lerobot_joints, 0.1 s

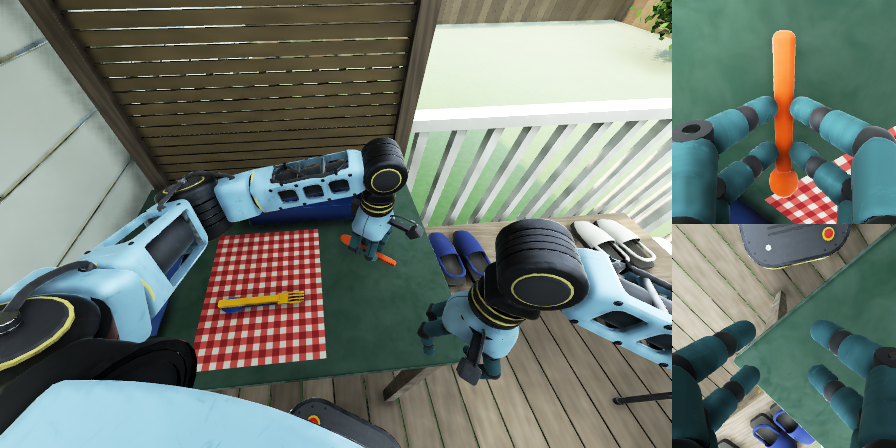R joints 70 41 -74 132 88 -101 11, 297 -92 928, -12 3 -99, 20 98 0, 36, tips 19 -26 131, 19 26 131, -19 26 131, -19 -26 131. L joints 65 30 -68 102 70 -103 54, 453 89 896, 0 0 -100, -98 20 0, 7, tips 19 11 130, 19 -12 131, -19 -12 131, -19 12 131. Torso joints 669. Base. Head 23 50. Camera 125 30 1364, 59 25 -76, 39 -92 0
{"right_j1.pos": 70.4, "right_j2.pos": 40.9, "right_j3.pos": -74.0, "right_j4.pos": 132.5, "right_j5.pos": 87.8, "right_j6.pos": -100.5, "right_j7.pos": 11.2, "right_grip.pos": 32, "right_thumb_x.pos": 18.6, "right_thumb_y.pos": -26.3, "right_thumb_z.pos": 131.0, "right_index_x.pos": 18.6, "right_index_y.pos": 25.7, "right_index_z.pos": 131.4, "right_middle_x.pos": -18.6, "right_middle_y.pos": 25.7, "right_middle_z.pos": 131.4, "right_ring_x.pos": -18.6, "right_ring_y.pos": -26.2, "right_ring_z.pos": 131.2, "left_j1.pos": 64.7, "left_j2.pos": 30.0, "left_j3.pos": -67.6, "left_j4.pos": 101.9, "left_j5.pos": 70.0, "left_j6.pos": -102.5, "left_j7.pos": 54.1, "left_grip.pos": 6, "left_thumb_x.pos": 18.6, "left_thumb_y.pos": 11.4, "left_thumb_z.pos": 130.2, "left_index_x.pos": 18.6, "left_index_y.pos": -11.8, "left_index_z.pos": 130.6, "left_middle_x.pos": -18.6, "left_middle_y.pos": -11.6, "left_middle_z.pos": 130.8, "left_ring_x.pos": -18.6, "left_ring_y.pos": 11.6, "left_ring_z.pos": 130.7, "t1.pos": 668.5, "forward.pos": 0.0, "left.pos": 0.0, "turn_left.pos": 0.0, "pan.pos": 22.9, "tilt.pos": 49.7}

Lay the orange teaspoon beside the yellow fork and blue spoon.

{"right_j1.pos": 70.4, "right_j2.pos": 41.0, "right_j3.pos": -73.9, "right_j4.pos": 132.7, "right_j5.pos": 87.8, "right_j6.pos": -100.5, "right_j7.pos": 11.2, "right_grip.pos": 32, "right_thumb_x.pos": 18.6, "right_thumb_y.pos": -26.3, "right_thumb_z.pos": 130.9, "right_index_x.pos": 18.6, "right_index_y.pos": 25.7, "right_index_z.pos": 131.4, "right_middle_x.pos": -18.6, "right_middle_y.pos": 25.8, "right_middle_z.pos": 131.4, "right_ring_x.pos": -18.6, "right_ring_y.pos": -25.7, "right_ring_z.pos": 131.1, "left_j1.pos": 64.7, "left_j2.pos": 30.0, "left_j3.pos": -67.6, "left_j4.pos": 102.1, "left_j5.pos": 70.0, "left_j6.pos": -102.6, "left_j7.pos": 54.2, "left_grip.pos": 0, "left_thumb_x.pos": 18.6, "left_thumb_y.pos": -1.6, "left_thumb_z.pos": 125.2, "left_index_x.pos": 18.6, "left_index_y.pos": 10.5, "left_index_z.pos": 119.1, "left_middle_x.pos": -18.6, "left_middle_y.pos": 11.7, "left_middle_z.pos": 118.3, "left_ring_x.pos": -18.6, "left_ring_y.pos": -10.9, "left_ring_z.pos": 119.0, "t1.pos": 668.5, "forward.pos": -3.5, "left.pos": -6.6, "turn_left.pos": 2.9, "pan.pos": 22.8, "tilt.pos": 49.8}
